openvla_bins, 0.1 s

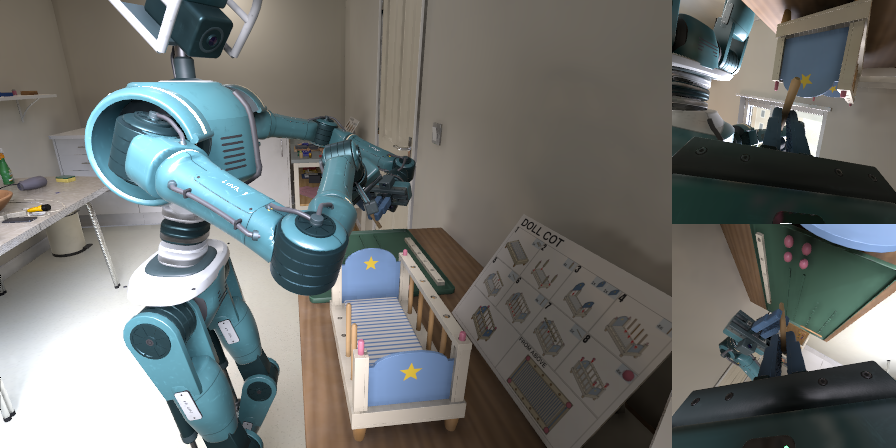R 68 -50 905, 27 36 89, -73 69 -5, 8. L 99 -24 966, -46 64 -62, 85 13 -51, 8. Base. Camera 1352, 0 -94 -35

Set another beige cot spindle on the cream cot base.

128 128 128 128 128 128 1 128 128 128 128 128 128 61 128 128 128
